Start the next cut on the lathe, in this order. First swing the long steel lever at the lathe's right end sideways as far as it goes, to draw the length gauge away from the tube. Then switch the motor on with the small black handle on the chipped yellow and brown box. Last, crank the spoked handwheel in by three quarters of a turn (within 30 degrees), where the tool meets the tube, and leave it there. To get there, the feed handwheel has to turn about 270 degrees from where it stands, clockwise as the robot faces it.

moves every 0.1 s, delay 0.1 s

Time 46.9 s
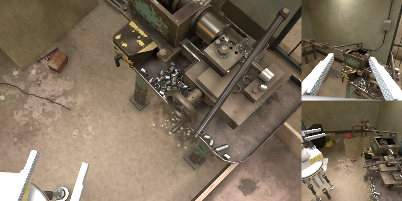C569 R465627272521507597597506478080e384573229

hold
R503502501498501501500
R507504503496502502500
R514507506492504503500
R520510508488505505500
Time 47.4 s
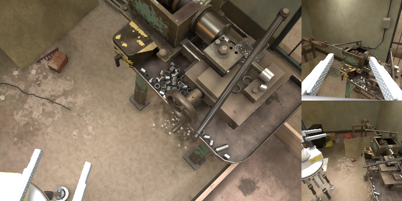C569 R468629274524513596597507475080e383573230

R525512509485506506500
R528514510484508507500
R529515511484509506500
R530517511484509506500
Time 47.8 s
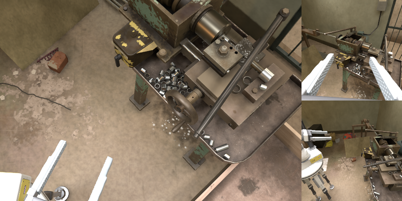C569 R478634278530534589593509465080e383573230

R532518512484509506500
R534520512484509506500
R536521514484509506500
R538524515484509506500
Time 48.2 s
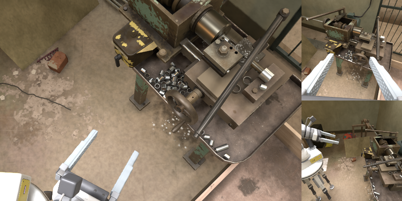C569 R491642283536555575588507453080e389573232

R541526517484510505500
R543529518485509504500
R544531519487508503500
R544533518490507502500
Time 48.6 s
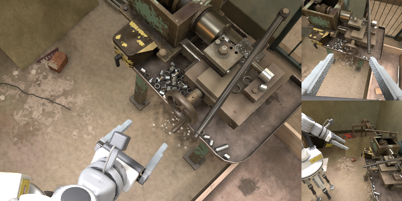C569 R507653290540571558582501442080e406573234

R543534517493506501500
R542535516495504500500
R541537515
R539537514
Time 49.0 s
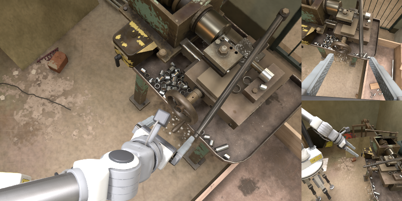C569 R524666297543575550578497438080e426577238

R532533511501500500500
R525526509502500499500
R515517505
R507508502
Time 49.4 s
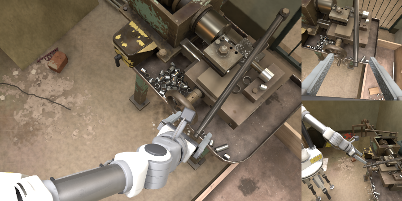C569 R534677302543574551578498438080e440583240

R501502500
hold
hold
R506507501501499500500
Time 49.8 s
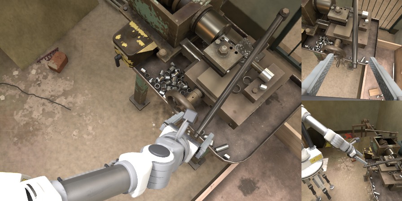C569 R534677302543574551578497438080e441583240

R512516503501499500494
R518526507502499501500
R519530513502499501489
R520531518502499500500
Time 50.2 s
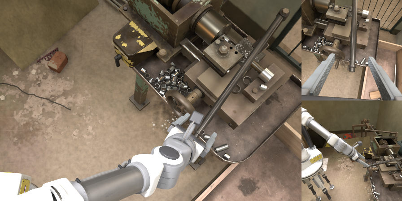C569 R540686304542574553579500439063e451589240

R519530521502499499489
R516526520
R513521516501500499494
R509515512
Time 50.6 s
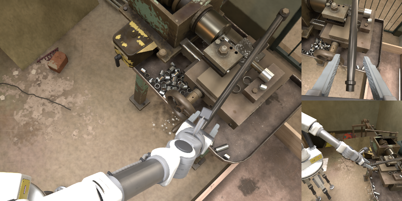C569 R546696312542572555580500440046e461598242

R506510508500500500500
R503505503
R501502501
hold
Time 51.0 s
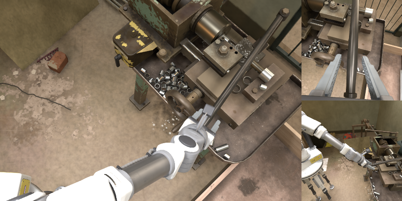C569 R548699314542572555580500440046e463601244

R500500500500500500460
R500500500500500500460
R500500500500500500460
R500500500500500500469
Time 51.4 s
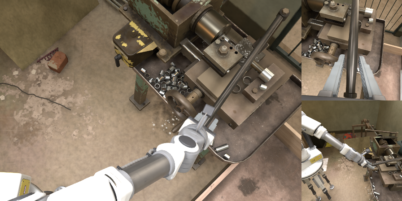C569 R548699314542572555580500440021e463601244

hold
hold
R500500500
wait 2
R505500496500498500500
R511500492500496500500
R521500485500494499500
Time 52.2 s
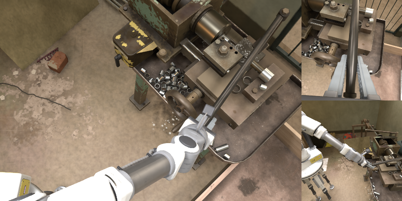C569 R548699314540572556581501441021e464602243

R529500480500492499500
R533499478500492499500
R531499481500492499500
R526499484499493499500
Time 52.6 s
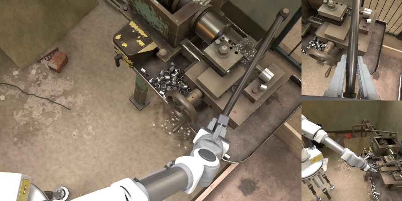C569 R557699308534572560586501449021e470608241

R523499487499494499500
R517499491500496499500
R513499494500497498500
R508499496
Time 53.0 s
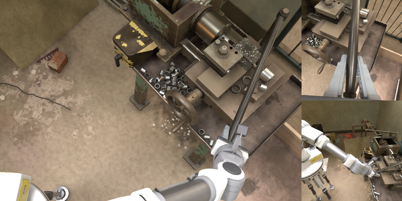C569 R564699304530572562590501456021e474614240

hold
hold
R503499499500500499527
hold
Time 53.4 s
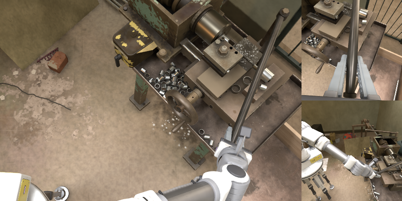C569 R565699303530572562590501456025e474614240

hold
hold
R500499498
R495492493
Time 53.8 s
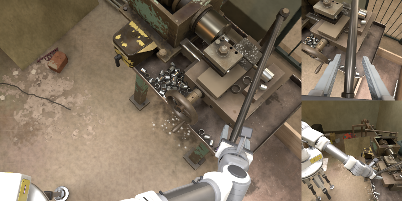C569 R566699303530572562590500456048e474614240

R489482486
R483472480
R479467479499500501500
R470466488499501501500
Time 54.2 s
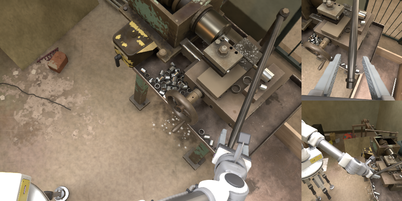C569 R561690296530572562590500456048e468605236

R461468503498503501500
R455475519499504500500
R454484530499504500500
R456496536500504500500
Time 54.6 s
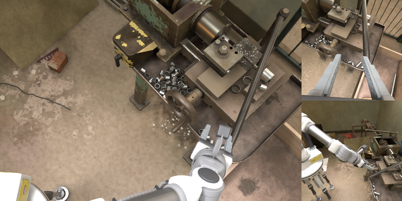C569 R544679301533573560588499452048e453591237

R458504539500504500500
R459513540501504500500
R461520538501504500500
R463526537501504499500
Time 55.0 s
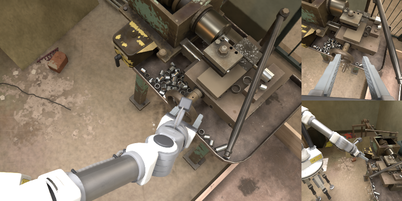C569 R528683316537572558585499447048e446587241

R464530538501504499500
R466533536501504499500e535525479
R468533534501504500500e545535478
R469532536502504499500e546542487
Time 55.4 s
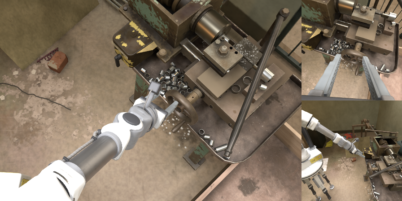C569 R514696330541571557582499442048e458595236

R469533536502504498500
R470535535502504498500
R470536535502504498500
R471537535502504498500
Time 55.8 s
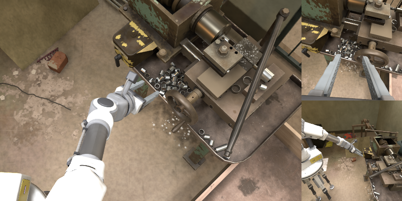C569 R502709343546569556578499438048e472612240

R471538534502504498500
R471539534502504499500
R471539534502504499500
R471538534503504498500
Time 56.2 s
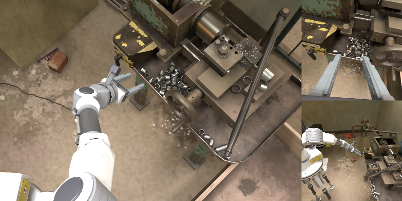C569 R490724356550567555575499434048e478629257

R472538534503504498500
R472538533502505498500
R471538533502505498500
R471537533502504498500
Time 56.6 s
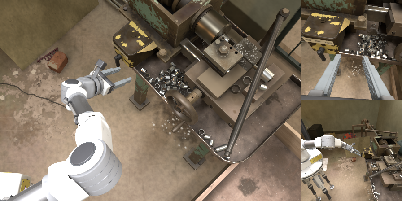C569 R478739369555564554570500429048e476647275

R472537533503504497500
R472539534503503497500
R474538535503502497500
R485537534502501498500
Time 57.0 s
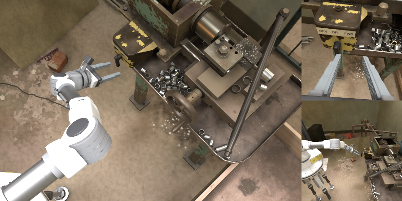C569 R467754382559560554567500426048e466664292

R498535533502501498500
R510530527
R515522520
R514513513
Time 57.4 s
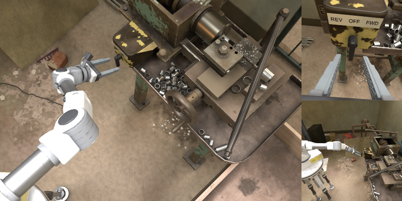C569 R469766393561558554566500425048e458676299

R510508509
R505504505
hold
hold
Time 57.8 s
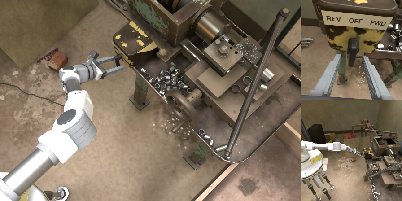C569 R471769396561558554567500425048e457678299

R500500500500499500460
R501500500500499500460
R501500500500500500460
R500500500500500500472
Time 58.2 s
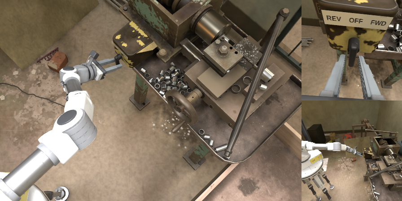C569 R471769396561558555567500426014e457678299

hold
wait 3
R498500501504500503500
R497500503509500507500
R496500504513500511500
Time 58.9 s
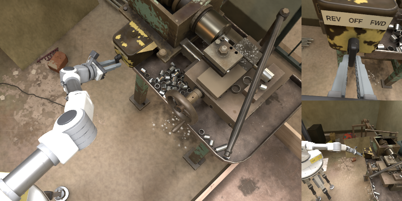C569 R471769396559557556567503426014e458679298

R495499505516500513500
R495499505517500514500
R495498505517500514500
R496498505516500514500
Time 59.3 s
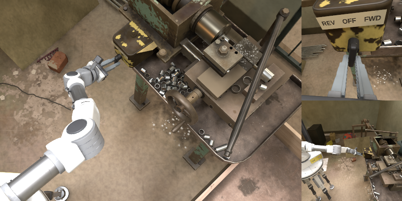C569 R469768398550555567564529429014e464683291

R496497505516500514500
R496497504516500514500
R496497504516500514500
R497496504516500514500
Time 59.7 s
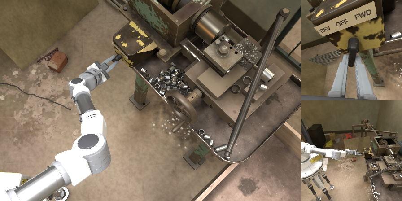C569 R467767400540548578556554438014e468691282

R497496504516500514500
R498496503515500513500
R498497502512500510500
R499498501507500506500
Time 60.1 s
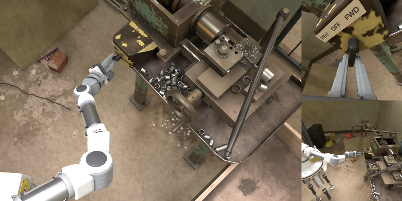C569 R466765401532538587544575451014e468701274

R500500500
hold
hold
R500500500502500501526
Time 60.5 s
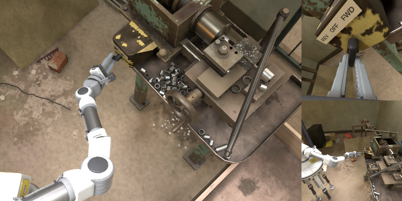C569 R466765401531536588542578453014e468702273

hold
hold
hold
R499498495
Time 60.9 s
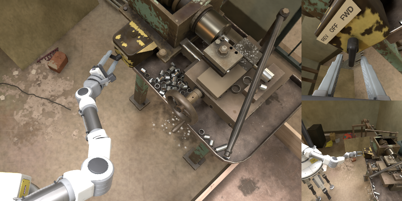C569 R466765401531535588542578454040e468703273

R495494485
R492489472498500500500e516487481
R493487461494500498500e522476476
R501487453490499495504e525466475
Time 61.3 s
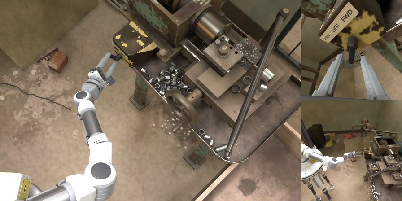C569 R464762394531536588542578453040e474699266

R513490447486499492500e526457474
R525492444484499491500e524451475
R531493444484499490500e521449474
R533493445485499490503
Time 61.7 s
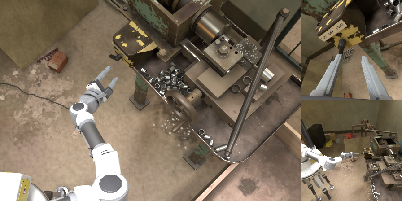C569 R470758374535548581550564441044e483682256

R534493445485499490500
R534493445485499490500
R535493446485499490500
R538494447485499490503e502454482
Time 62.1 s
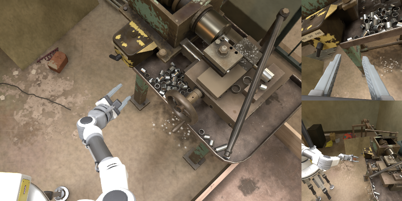C569 R483755353541557571558544432047e488664245

R540496449486499490500e500457483
R543497451486499490500
R544500453487499490500
R548502458488499489500
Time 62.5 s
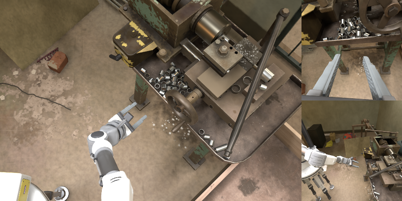C569 R500754333548563561564522427050e487650238

R551506463488499487500
R552511473491500488500e500499500
R550518487495500492500
R543521500499500496500
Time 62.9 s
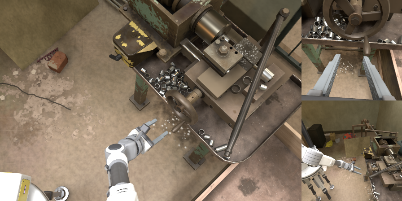C569 R520757321558562553567502426050e487649237

R532521509
R521518512
R513513511
R508507507
